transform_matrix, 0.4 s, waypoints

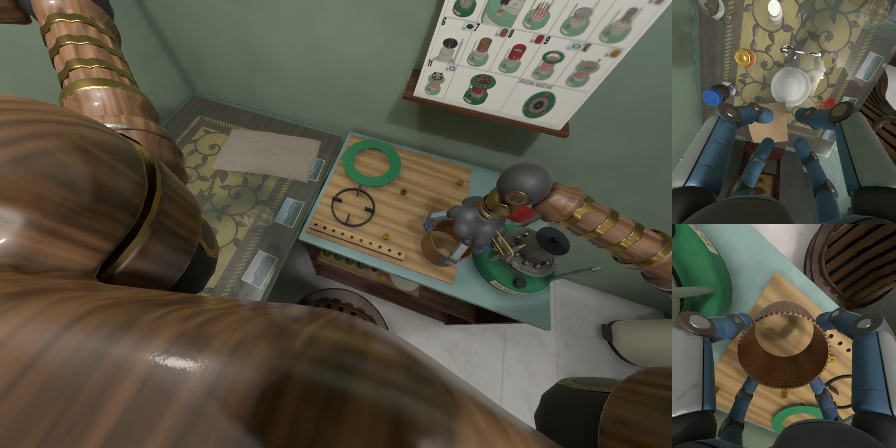R 451 -214 922, 0 -1 -100, 12 99 0, 125, tips 0 -72 179, 72 0 179, 0 73 179, -72 0 179. L -7 733 1210, 0 0 -100, 88 -47 0, 50, tips 0 35 179, 35 0 178, 0 -35 178, -34 0 178. Base. Camera 91 24 1556, 39 16 -91, 37 -93 0
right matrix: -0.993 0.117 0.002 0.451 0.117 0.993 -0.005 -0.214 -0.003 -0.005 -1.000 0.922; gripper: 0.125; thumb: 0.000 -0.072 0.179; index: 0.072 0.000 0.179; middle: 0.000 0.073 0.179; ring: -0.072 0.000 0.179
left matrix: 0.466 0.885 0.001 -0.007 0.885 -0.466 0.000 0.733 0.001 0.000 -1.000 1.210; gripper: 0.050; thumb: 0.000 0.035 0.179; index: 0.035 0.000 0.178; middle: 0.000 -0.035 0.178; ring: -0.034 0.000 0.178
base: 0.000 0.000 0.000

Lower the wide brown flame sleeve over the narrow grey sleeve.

right matrix: -0.990 0.140 0.005 0.489 0.140 0.990 -0.003 -0.265 -0.005 -0.003 -1.000 1.055; gripper: 0.110; thumb: 0.000 -0.060 0.178; index: 0.053 0.000 0.177; middle: 0.000 0.054 0.177; ring: -0.054 0.000 0.177
left matrix: 0.466 0.885 0.001 -0.007 0.885 -0.466 0.000 0.733 0.000 0.001 -1.000 1.210; gripper: 0.051; index: 0.035 0.000 0.179; middle: 0.000 -0.035 0.179; ring: -0.035 0.000 0.179
